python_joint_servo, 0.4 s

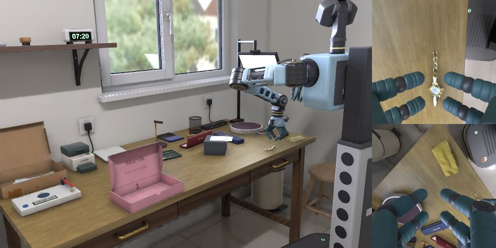R joints 61 58 -54 126 -101 96 91, 422 -180 238, 17 13 -98, -86 50 -8, 17, tips 19 -16 131, 19 16 131, -19 17 131, -19 -16 131. L joints 85 20 -117 108 -104 69 -83, 351 48 41, -1 8 -100, -100 -8 0, 21, tips 19 19 109, 19 -19 109, -19 -19 109, -19 19 109. Torso joints 693. Base. Camera -896 1318 584, 84 -48 -25, -51 -86 -3
right.servo_j([1.067, 1.006, -0.943, 2.205, -1.770, 1.676, 1.593])
right.gripper.move(0.017)
right.move_thumb(0.019, -0.016, 0.131)
right.move_index(0.019, 0.016, 0.131)
right.move_middle(-0.019, 0.017, 0.131)
right.move_ring(-0.019, -0.016, 0.131)
left.servo_j([1.487, 0.346, -2.034, 1.886, -1.809, 1.212, -1.448])
left.gripper.move(0.021)
left.move_thumb(0.019, 0.019, 0.109)
left.move_index(0.019, -0.019, 0.109)
left.move_middle(-0.019, -0.019, 0.109)
left.move_ring(-0.019, 0.019, 0.109)
torso.move(0.693)
base.move(0.000, 0.000, 0.000)

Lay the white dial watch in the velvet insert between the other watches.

right.servo_j([1.066, 1.007, -0.943, 2.205, -1.770, 1.675, 1.593])
right.move_thumb(0.019, -0.017, 0.131)
right.move_index(0.019, 0.017, 0.131)
left.servo_j([1.407, 0.303, -2.077, 1.795, -1.870, 1.159, -1.438])
left.gripper.move(0.022)
left.move_middle(-0.019, -0.020, 0.110)
